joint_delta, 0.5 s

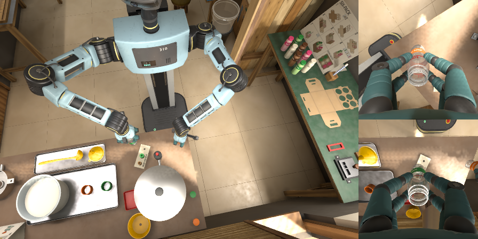R joints 123 49 -128 116 -75 71 148, 426 -198 270, -1 0 -100, 1 100 0, 18, tips 19 -17 130, 19 18 131, -19 17 131, -19 -18 131. L joints 100 16 -127 95 -82 56 43, 444 56 135, 1 0 -100, 86 -50 0, 18, tips 19 17 131, 19 -18 131, -19 -18 131, -19 17 131. Torso joints 762. Base. Camera 724 -12 1192, -35 7 -93, 19 98 0

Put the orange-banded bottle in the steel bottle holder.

R498499499499498498500485t500511496i501481493m501481493r501521491 L610680478799421530612485t500488496i500519492m500518493r500480492 T502 B500500500
